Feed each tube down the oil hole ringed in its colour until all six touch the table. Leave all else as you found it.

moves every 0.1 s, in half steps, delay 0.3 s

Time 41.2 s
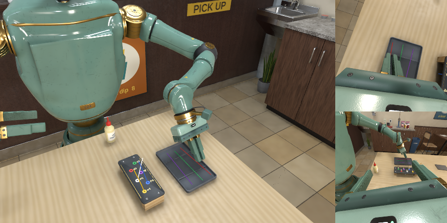C534 R423591371582526551557472423110e324604383 L527643389534582455420500440006e538592480

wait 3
L499514502
L497526501
L497522501
L499512502
L501508503
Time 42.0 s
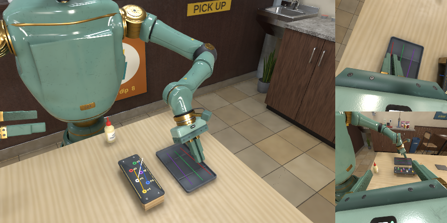C534 R423591371582526551557472423110e324604383 L527645389534582455420500439006e537593480

L501508503
hold
hold
L498500499500500500494
hold
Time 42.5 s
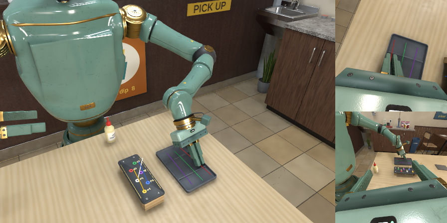C534 R423591371582526551557472423110e324604383 L527648389534582455420500439006e537594480

L500498500
L499492502
L499482502
L500474500
L500470500
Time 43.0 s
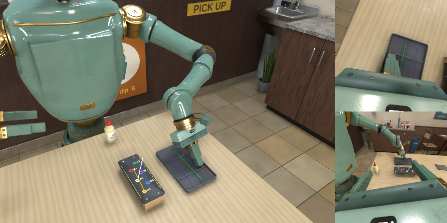C534 R423591371582526551557472423110e324604383 L527648389534582455420500439000e537594480

L500480500
hold
hold
L496488499492490510500
L488476498481478521500
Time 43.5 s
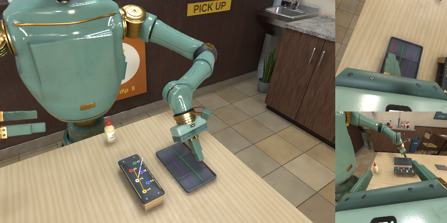C534 R423591371582526551557472423110e324604383 L527643389534582455420500439000e538592480

L474468496472468532500
L462466494468460543500
L450468489468458550500
L447472486472460551500
L443476486476460555500e499506502
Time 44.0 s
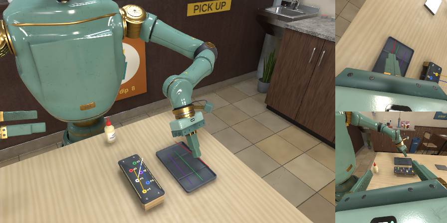C534 R423591371582526551557472423110e324604383 L522637388525581447439471426000e538592483

L439478485480460557500
L437480484484462558500
L437482484488464560500
L437482486491464561500
L435484485496466561500
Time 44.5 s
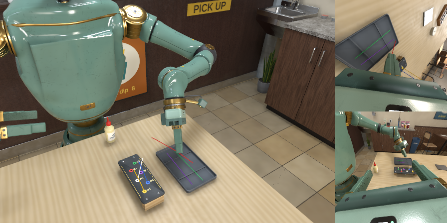C534 R423591371582526551557472423110e324604383 L506630385505578437494438422000e537595483

L433484485501466563500
L434486483506466562500
L433488485510468562500
L433490485515470561500
L436492484519470561500
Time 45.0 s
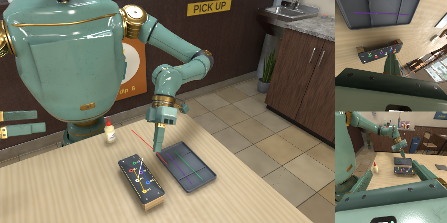C534 R423591371582526551557472423110e324604383 L489626381482574435552451430000e534600479

L441496486521472555500
L457508490515482538500
L473518492508492518500
L489514496
hold
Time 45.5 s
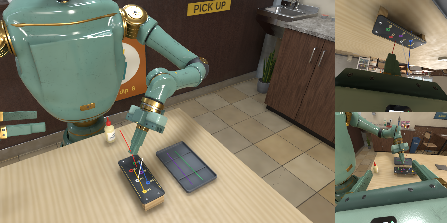C534 R423591371582526551557472423110e324604383 L473625377460570441582497442000e529604472

L499498502500500500500
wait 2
L501502503
L503506503
L501508503
L501508503
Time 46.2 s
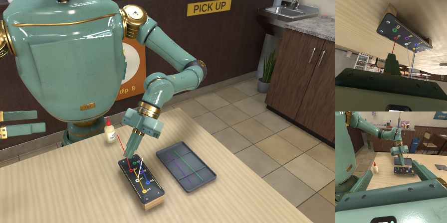C534 R423591371582526551557472423110e324604383 L472627377459570441582500443000e528606471

L499512502
L501514503
L502520501504500501500
L504526500507498503500
L504528501509498504500
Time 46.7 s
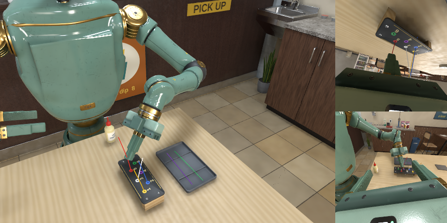C534 R423591371582526551557472423110e324604383 L472631377459570441582501443000e528607472

L503526503509498504500
L501518503
L499512502504500501500
hold
hold
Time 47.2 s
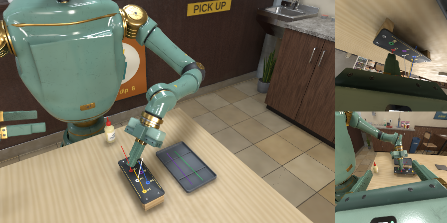C534 R423591371582526551557472423110e324604383 L473637377458573446583506445000e527608472

hold
L502500501500500500513
hold
hold
hold
L506494507500502496500
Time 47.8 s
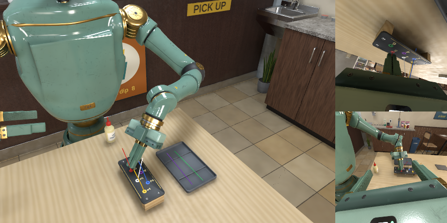C534 R423591371582526551557472423110e324604383 L473638377458573446583507445013e526609472

L521484519495506490500
L536480525486516475500
L549482523477530455500
L554486517473540438500
L556490511475546430500
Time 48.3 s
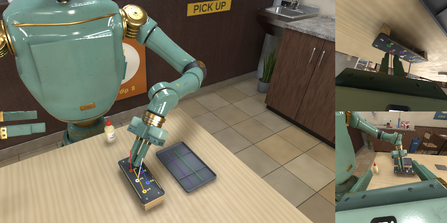C534 R423591371582526551557472423110e324604383 L478635380462574445580497440013e529606475

L553492508481548428500
L552496505485548428500
L551498502492550426497
L549500500498550426500
L548500499502550428500
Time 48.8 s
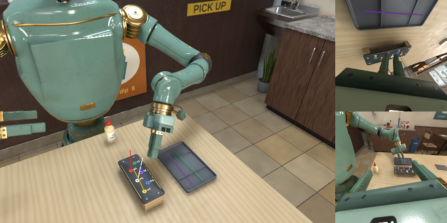C534 R423591371582526551557472423110e324604383 L492633383486578439530444423013e534601480

L546504498509552428500
L544506498514552430500
L540510496520554433500
L538516496526554437500
L534522496531552441500
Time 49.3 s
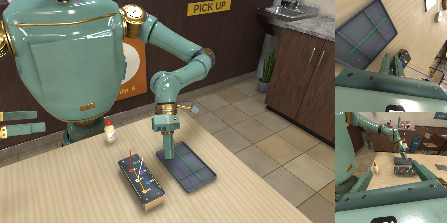C534 R423591371582526551557472423110e324604383 L505634382513580442448456427010e536595476

L527526497527542453500
L515530499517526472500
L510526502510512487500
L504514501
L500504500500502500500
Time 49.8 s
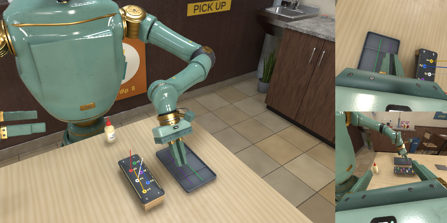C534 R423591371582526551557472423110e324604383 L512641380528582451415498448010e534592470

L497498501
hold
L497506501
L497522501
L499530502
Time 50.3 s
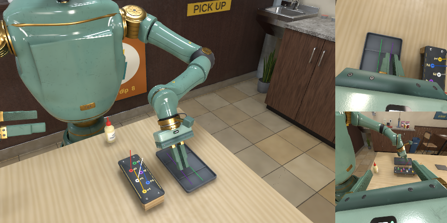C534 R423591371582526551557472423110e324604383 L513643381528582451413500450010e534593470

L499522502
L499512502
hold
hold
L500500500500500500490
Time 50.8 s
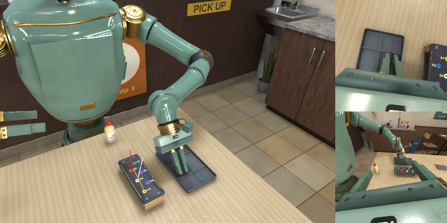C534 R423591371582526551557472423110e324604383 L512648381528582451414500450010e533596470

hold
hold
hold
hold
L500492500
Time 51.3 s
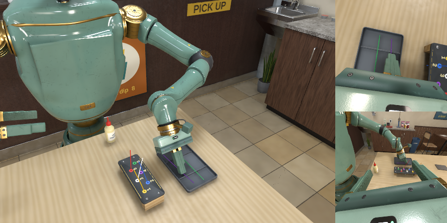C534 R423591371582526551557472423110e324604383 L512648381528582451414500450000e533596470

L500482500
L500472500
L499470502
L500480500
L500492500
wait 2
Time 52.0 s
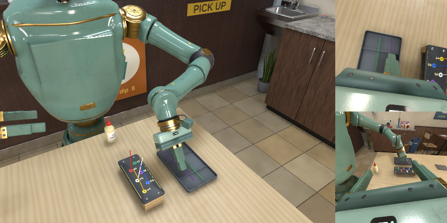C534 R423591371582526551557472423110e324604383 L512643381528582451414500450000e534593470

L497488501492490510500
L494476500482476523500
L486468497476462540500
L476466495472454551500
L471466493473450558500
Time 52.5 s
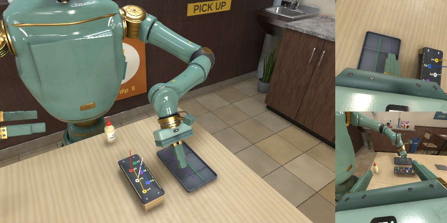C534 R423591371582526551557472423110e324604383 L512640380526582448418490443000e534593472

L467470491476450562500
L465474491480452563500
L461476491483452566500
L461478491488454568500
L459480490495454569500
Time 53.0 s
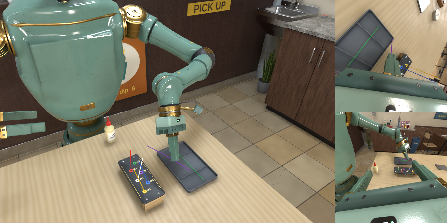C534 R423591371582526551557472423110e324604383 L503631378504578438476440423000e535596476

L457482490501456569500
L457482490507456571500
L457484490513456572500
L455486489516458570500
L455490489521460568500
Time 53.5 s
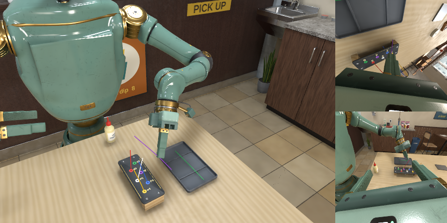C534 R423591371582526551557472423110e324604383 L493626376483575436541446427000e533600476

L458494488524464565500
L469508490519476544500
L481518495509488521500
L490514498503496508500
hold
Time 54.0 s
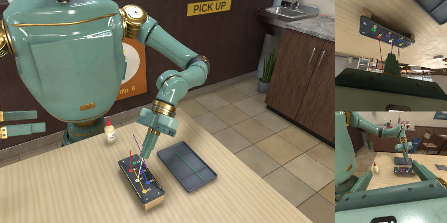C534 R423591371582526551557472423110e324604383 L482625373461571441581496442000e530602472

hold
hold
L499502504
L496504505
L497506503
L499508502
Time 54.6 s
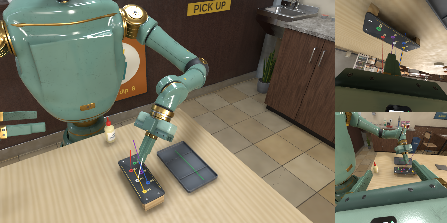C534 R423591371582526551557472423110e324604383 L481627373459570441582500443000e529604472

L499512502
L500514504
L500520506497500497500
L500526506495500496500
L499528508495502496500
